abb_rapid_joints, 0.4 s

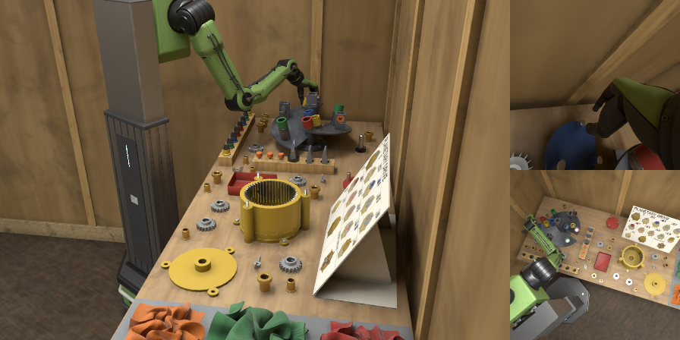R joints 17 12 93 -68 9, 592 -271 96, 9 -12 -99, 98 -16 11, 16, tips 15 25 124, 15 69 126, 6 44 74, -10 40 66. Torso joints 760. Base. Camera -1072 -1515 782, 65 62 -44, 68 -73 -2
MoveAbsJ [16.5,12.3,92.9,-67.6,8.6], vmax, fine, tool0;
g_MoveTo 16.1;
Set_thumb [15.1,25.4,124.3];
Set_index [15.1,69.1,125.6];
Set_middle [6.4,43.9,74.2];
Set_ring [-10.4,40.4,65.6];
Set_torso [759.5];
Set_base [0.0,0.0,0.0];

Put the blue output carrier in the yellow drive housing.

MoveAbsJ [17.1,10.9,89.1,-65.2,-6.4], vmax, fine, tool0;
g_MoveTo 15.8;
Set_thumb [15.3,25.6,124.3];
Set_index [14.9,68.9,125.6];
Set_middle [6.3,44.3,73.9];
Set_ring [-10.4,40.3,65.3];
